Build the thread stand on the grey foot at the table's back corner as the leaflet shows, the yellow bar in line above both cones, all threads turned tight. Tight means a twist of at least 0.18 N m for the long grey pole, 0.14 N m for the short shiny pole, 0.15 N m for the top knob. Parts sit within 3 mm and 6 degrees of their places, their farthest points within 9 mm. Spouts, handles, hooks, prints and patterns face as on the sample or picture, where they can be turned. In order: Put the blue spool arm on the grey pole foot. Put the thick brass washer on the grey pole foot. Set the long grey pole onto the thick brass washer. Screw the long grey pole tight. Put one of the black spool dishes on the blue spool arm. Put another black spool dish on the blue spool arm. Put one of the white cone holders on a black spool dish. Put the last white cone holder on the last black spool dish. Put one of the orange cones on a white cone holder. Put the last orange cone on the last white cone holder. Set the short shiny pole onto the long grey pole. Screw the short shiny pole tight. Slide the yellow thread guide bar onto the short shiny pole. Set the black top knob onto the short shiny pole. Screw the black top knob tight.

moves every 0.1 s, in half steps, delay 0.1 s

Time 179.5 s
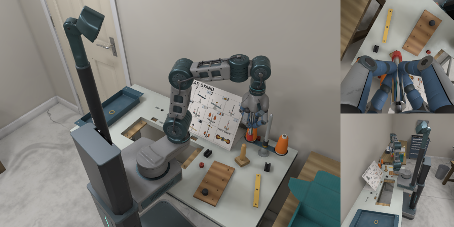C540 R571706474500600500430500572011t500485656i515500656m500515656r485500656e503654491

B518501550
R500500498 B513501537
B507500521
hold
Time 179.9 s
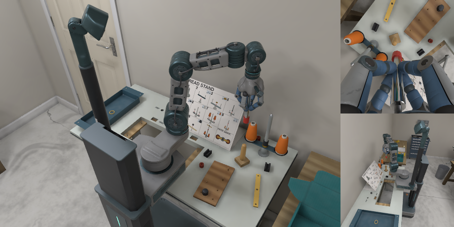C540 R572706500500600499419500559011t500485656i515500656m500515656r485500656e501654505

R501500494
R501500496
hold
hold
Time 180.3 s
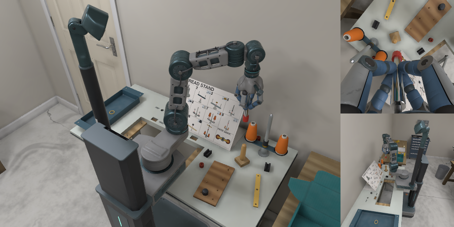C540 R572706499500600500419500559011t500485656i515500656m500515656r485500656e502654505

R518506502500492500500
R542512507500482500500
R567514514500470500500
R583510522500458500500e580512480
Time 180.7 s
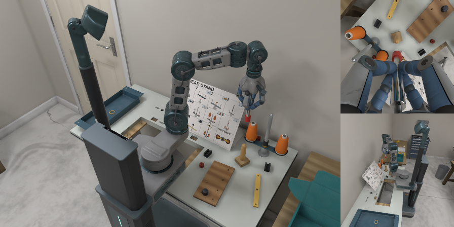C540 R578707500500600499414500551011t500485656i515500656m500515656r485500656e509655504

R593500532500452500500
R596494539502452498500
R589490541502462498500
R576488539500474498500
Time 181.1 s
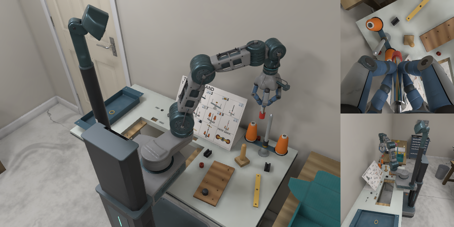C540 R597707507499600500402500521011t500485656i515500656m500515656r485500656e530660502

R552498525500486498500
R528508514502492498500
hold
hold
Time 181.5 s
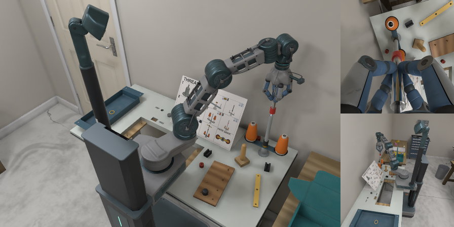C540 R607707512500600500401500511011t500485656i515500656m500515656r485500656e539665502

R500498500
hold
hold
R500502500
R502506500500500502500
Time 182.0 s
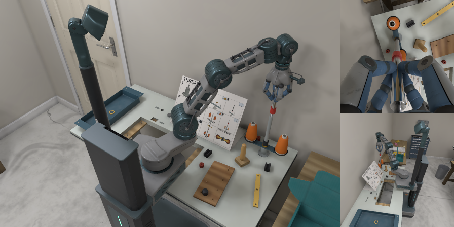C540 R607707512500600500401500511011t500485656i515500656m500515656r485500656e539665502

R502508502501500504500m499459466
R502510502501500504500
R502510500
R500510500
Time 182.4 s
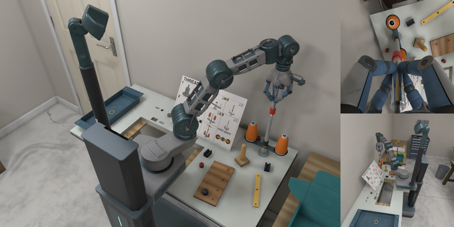C540 R607709513498600501401498511011t500485656i515500656m500515656r485500656e540666502

R500512500
R498510500
R500506500t500525484m499459466
Rm499459466
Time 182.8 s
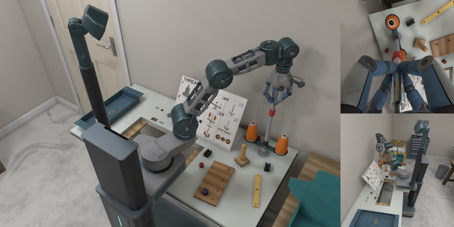C540 R607712513498600501401497510011t500485656i515500656m500515656r485500656e539665503

Rm499459465r540500466
hold
hold
R502500500500532500500
R502500500498578500500
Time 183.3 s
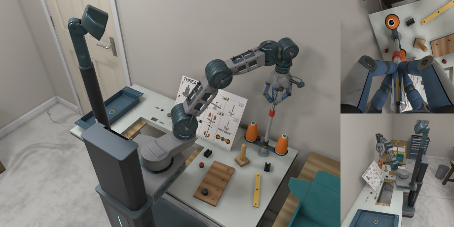C540 R607712513498600500401498513011t500485656i515500656m500515656r485500656e539665503

R502500500498606500500
R502500500498612500500m499459465
R502500500498614500500m499459465
R500500500498614500500m499459465r540500467
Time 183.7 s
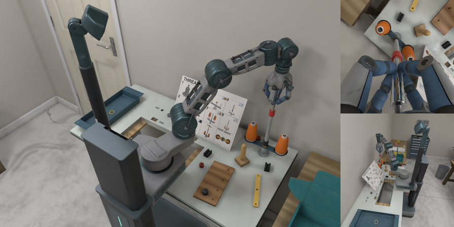C540 R607712513498600501435498576011t500485656i515500656m500515656r485500656e539666504

R500500500498614498500m499459465e498506510
R500500500498614498500m499459465
R500500500498612500500m499459465
R502500500498612500500m499459466
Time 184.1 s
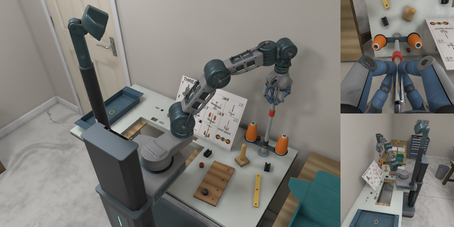C540 R607712513500600500502500600011t500485656i515500656m500515656r485500656e538666505

R502500500500612500500m499459465
R500500500500614500500m499459466
R500500500500614500500m499459466
R500500500500612500500m499459465
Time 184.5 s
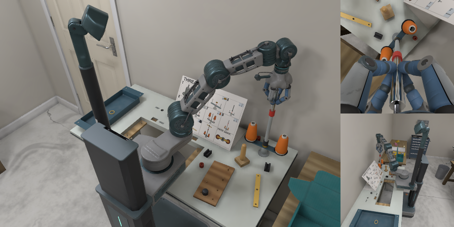C540 R607712513500600500581500558011t500485656i515500656m500515656r485500656e538668506

R500500500500612500500m499459465e504512509
R500500500500612500500m499459465
R500500500500612500500m499459465
R500500498500612500500m499459465
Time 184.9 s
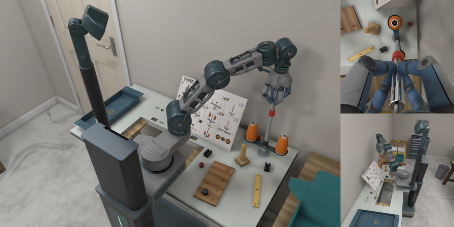C540 R607712513500600500598500481011t500485656i515500656m500515656r485500656e538669508

R500500498500612500500m499459465
R500500500500614500500m499459465
R500500500500614500500m499459465
R500500500500612500500m499459465
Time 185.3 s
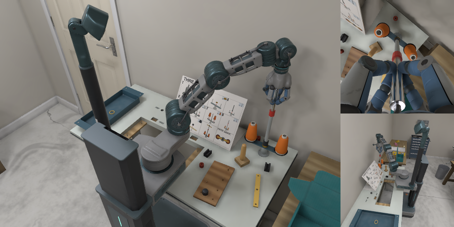C540 R607712513500600500552500415011t500485656i515500656m500515656r485500656e538670508

R500500500500612500500m499459465
R500500498500612500500m499459465e505512505
R500500500502612500500m499459465
R500500500500612500500m498459465
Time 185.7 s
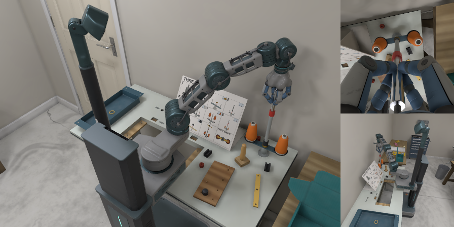C540 R607712513500600500474500404011t500485656i515500656m500515656r485500656e539672509

R500500500500612500500m498459465
R500500500500612500500m498459465
R500500500500586500500m498459465
R500500500500546500500m498459465
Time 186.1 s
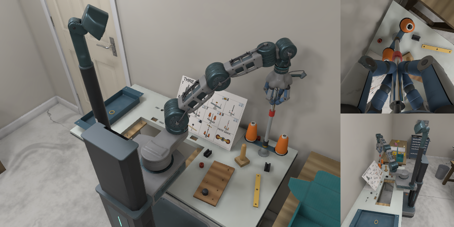C540 R607712513500600500412500452011t500485656i515500656m500515656r485500656e540672509

R500500500500522498500t499524484m498459465
R500500500500516498500m498459465
R500500500500516500500m498459465e504508501
R500500500500516500500m498459465
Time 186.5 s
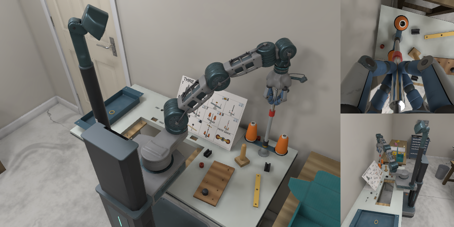C540 R607712513500600500405500469011t500485656i515500656m500515656r485500656e540673509

R500500500500516500500m498459465
R500500500500514500500m498459465
R504496499500514500500m498459465e519538506
R502498498502514500500m498459465e539580510
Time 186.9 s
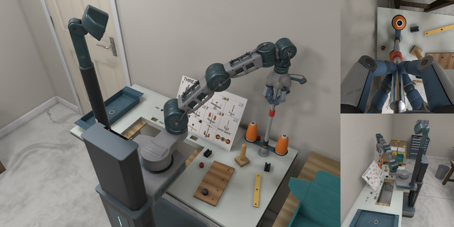C540 R607712513500600500402500480011t500485656i515500656m500515656r485500656e541676510

R498500498502510498500m498459465r540500466e533572507
Rm498459465
Rm498459465
Rm498459465
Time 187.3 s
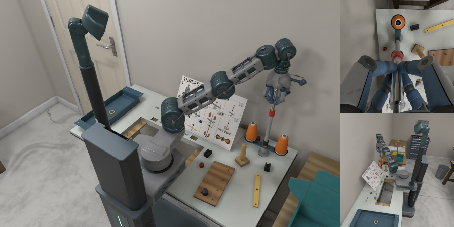C540 R607712513500600501401500485011t500485656i515500656m500515656r485500656e546685511

Rm498459465
Rt500515491i474500483m499473481r527500482
R500500500t500503499i495500498m500495498r505500498
R500500500498480500500t500498500i502500500m500502500r498500500e490480500
R502500500498438500500t500496500i504500500m500504500r496500500e472456498
R500500500500404500500e469438493
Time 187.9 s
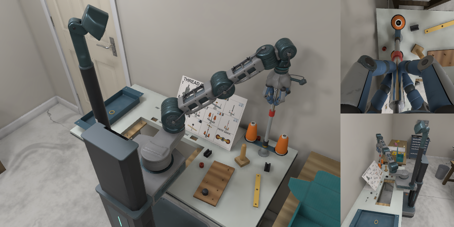C540 R607712513500600500403500474015t500483656i517500656m500517657r483500657e543681510

R500500500500390500500e471446492
R500500500500386500500t500499500i502500500m500502500r499500500
R500500502500386500500t500498501i503500501m500503501r498500501
R500500500500386498500t500497501i503500501m500503501r497500501
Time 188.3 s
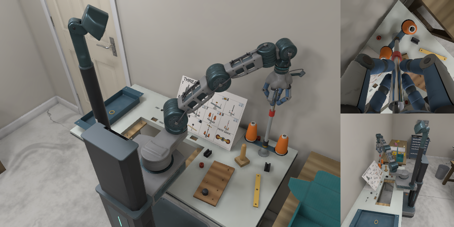C540 R607712513500600500442500418020t500481656i519500656m500520656r480500656e540674509

R500498500502388498500t500497501i503500501r497500501
R500498500500388500500
R502500500500386500500m500501500
R500500500500386500500t500499500m500501500r499500500e500498498
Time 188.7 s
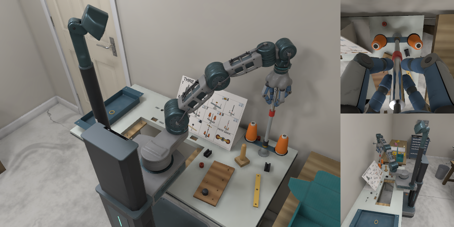C540 R607712513500600500521500402026t500478657i522500657m500522657r478500657e539671509

R498500498500388500500
R500500500500386500500
R500500502500386500500
R500500500500386500500
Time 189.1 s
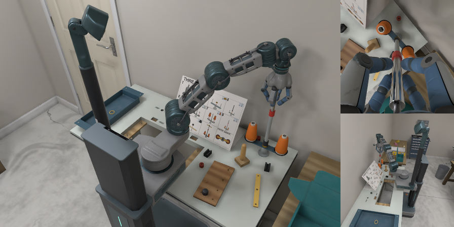C540 R607712513500600500591500459027t500477657i523500657m500523657r477500657e538670508

R500498500500386500500
R500500500498388500500e502498498
R500500500498388500500
R500500502500386500500
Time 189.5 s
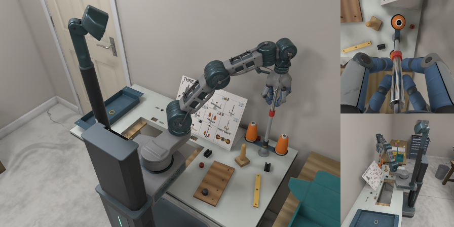C540 R607712513500600500592500539027t500477657i523500657m500523657r477500657e538669507

R500500500500386502500
R500500498500388500500
R500500500500388500500e498496500
R498498500500386500500
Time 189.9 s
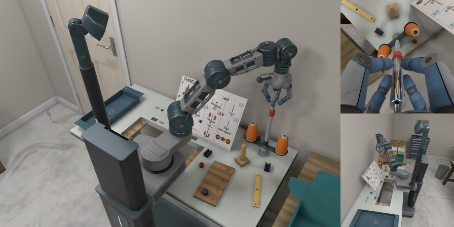C540 R607712513500600500533500594027t500477657i523500657m500523657r477500657e538667506

R500500500500386500500
R500500498500388500500
R500500500500388500500
R500500502500386500500
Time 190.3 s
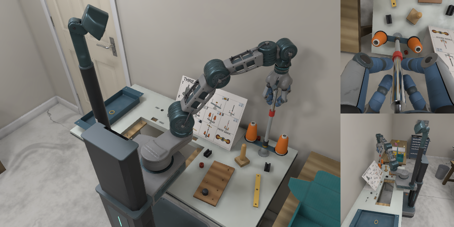C540 R607712513500600500453500588027t500477657i523500657m500523657r477500657e538666505

R500500500500386500500
R500500500500392500500
R500498500500406498500e497498497
R500498500500428500500
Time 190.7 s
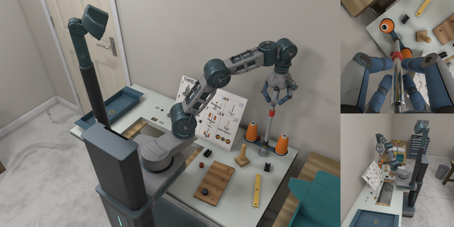C540 R607712513500600500404500528027t500477657i523500657m500523657r477500657e537664503

R500500502500462500500
R500502498500488500500
hold
hold
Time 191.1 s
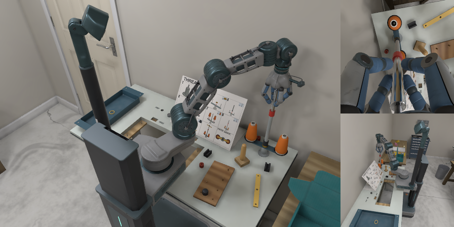C540 R607712513500600500400500503027t500477657i523500657m500523657r477500657e537664503

R500500502500504500500t500503500i497500500m500497500r503500500
R500500500500506500500t500504500i496500500m500496500r504500500
R500498500500508500500t500504500i496500500m500496500r504500500
R500498500500516500500t500504500i496500500m500495500r505500500
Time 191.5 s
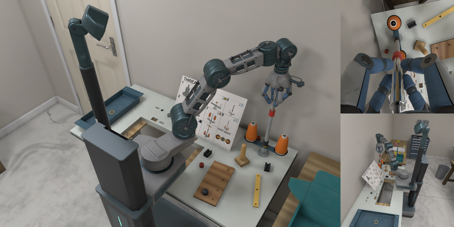C540 R607712513500600500400500505023t500479657i521500657m500521657r479500657e537665503

R500500500500554500500t500500501i499500500m500499500r501500500
R500500500500596500500t500508496i488500494m500488494r512500494
R500500500500616500500t500517490i474500484m500474484r526500484
R500500500500618500500t500523485i466500475m500465475r535500475
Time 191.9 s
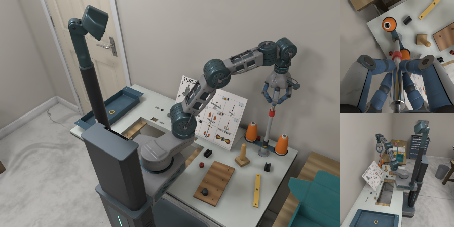C540 R607712513500600500409500542016t500483657i517500657m500517657r483500657e538665504

R500498500500620500500t500523484i464500472m500464472r537500472
R502498500500620500500t500525483i462500469m500461469r539500469
R502498500500620500500i461500469m500461468r539500468e502510511
R500498500500620500500i461500468
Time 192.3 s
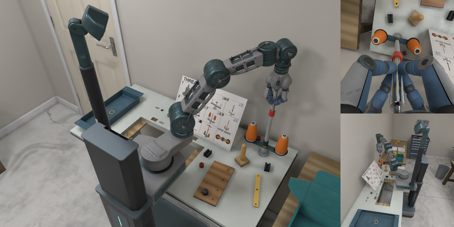C540 R607712513500600500485500599011t500485655i515500655m500515656r485500656e538667506

R500498500498620500500
R502498500498620500500
R502498500500620500500
R500498500500620500500e505512507
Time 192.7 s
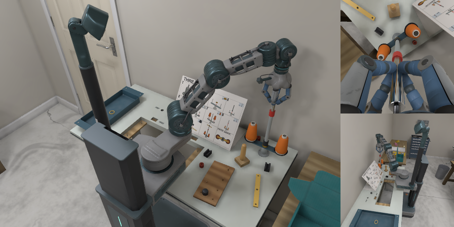C540 R607712513500600500566500575011t500485655i515500655m500515656r485500656e538668507

R500498500500620500500
R500498500500620500500
R500498500500620500500
R500498500500620500500
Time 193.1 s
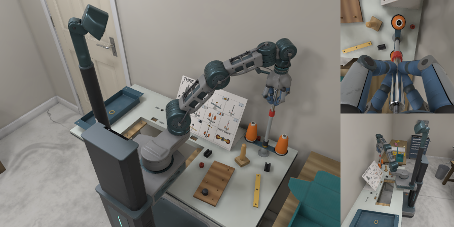C540 R607712513500600500600500497011t500485655i515500655m500515656r485500656e538670508

R500498500500620500500e503510505
R500498500500620500500
R500498500500620500500
R500498500500620500500
